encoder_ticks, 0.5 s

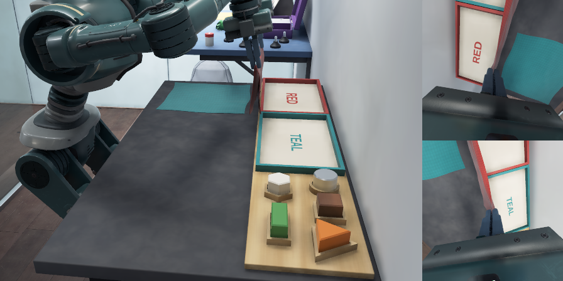R joints 103 26 -81 97 91 -99 -18, 477 -72 183, 22 0 -98, 98 -1 22, 2. L joints 102 37 -81 102 92 -99 -25, 477 141 181, 22 -1 -98, -98 0 -22, 2. Torso joints 324. Base. Camera 517 -1148 482, -13 89 -43, 99 14 -1
3217,2343,1124,3152,3084,925,1843,2,3212,2474,1129,3211,3092,927,1766,2,324,0,0,2048

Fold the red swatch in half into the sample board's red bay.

3216,2112,1084,2836,2971,1005,1746,0,3185,2546,1123,3063,2987,1003,1537,0,323,0,0,2048
